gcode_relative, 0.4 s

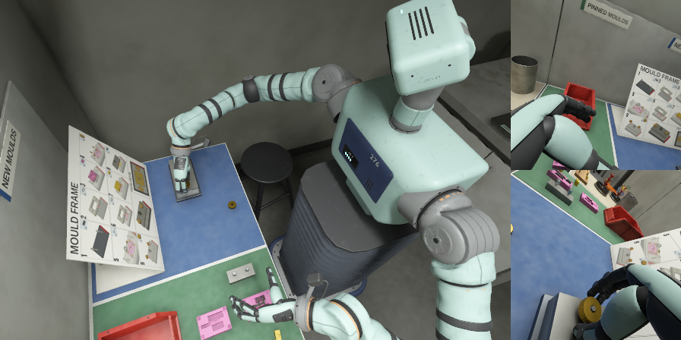R 525 -259 863, 0 -1 -100, 47 88 -1, 34, tips 12 16 105, 20 62 105, 5 62 105. L 439 165 1029, 21 -87 -44, -94 -30 15, 81, tips 13 10 103, 18 -89 104, 3 -89 105. Base. Camera 512 307 1682, -23 -54 -81, -94 34 4

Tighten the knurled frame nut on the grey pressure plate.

T1 G91 G1 X0.4 Y0.1 Z0.7 A0.3 B-0.2 C48.0 S25.5
T1 M100 (thumb) -0.2 6.0 -0.1
T1 M100 (index) 0.0 -5.1 0.0
T1 M100 (middle) 0.0 -3.6 1.0
T2 G91 G1 X0.3 Y-0.1 Z-0.1
